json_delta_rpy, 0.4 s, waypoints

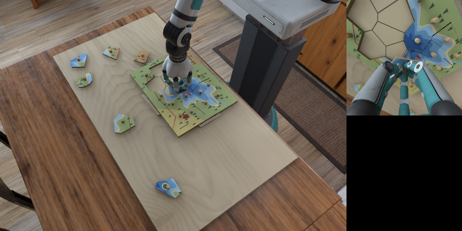R 527 84 88, 0 1 -100, 12 99 1, 7, tips 0 -12 146, 12 -4 147, 7 10 147, -7 9 147, -10 -4 147. Base. Camera 893 624 907, -28 -45 -85, -83 55 -1

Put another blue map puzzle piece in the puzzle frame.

{"arm": {"position": {"x": -1.8, "y": -37.1, "z": -22.2}, "rotation": {"roll": -0.2, "pitch": -0.2, "yaw": 25.6}, "grip": 0.00, "thumb": {"thumb_x": 0.0, "thumb_y": 7.1, "thumb_z": -3.5}, "index": {"index_x": -10.4, "index_y": 2.9, "index_z": -6.2}, "middle": {"middle_x": -5.9, "middle_y": -7.9, "middle_z": -5.4}, "ring": {"ring_x": 6.5, "ring_y": -8.8, "ring_z": -6.1}, "little": {"little_x": 10.0, "little_y": 3.1, "little_z": -5.9}}, "base": {"forward": 0.0, "left": -0.4, "turn_left": 0.0}}
